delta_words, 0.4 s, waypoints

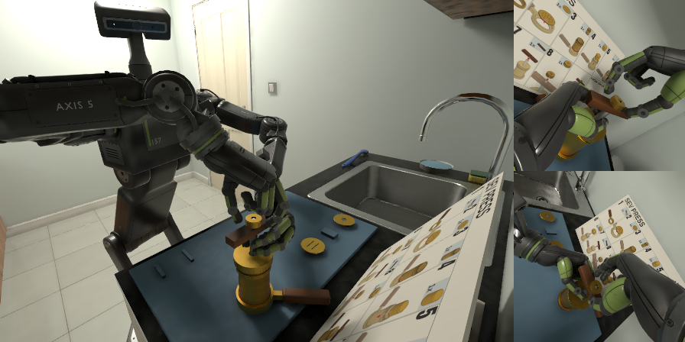R -11 222 345, 0 100 0, 100 0 -5, 38, tips 15 20 124, 24 73 125, 6 73 125, -10 40 66, -21 40 59. L -12 278 342, -58 15 -80, -81 1 59, 5, tips 15 -34 124, 24 -54 125, 7 -55 125, -11 -43 56, -22 -41 51. Base. Camera 420, -1 37 93, 100 3 0

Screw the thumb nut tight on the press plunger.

R left 1 down 2 away 1 tipaway 0 close 17t500507500i499495500m500495500r500501499l500500499 L left 1 tipaway 0 close 5t499483494i499504499m499511494r500500500l501500500 B500500500
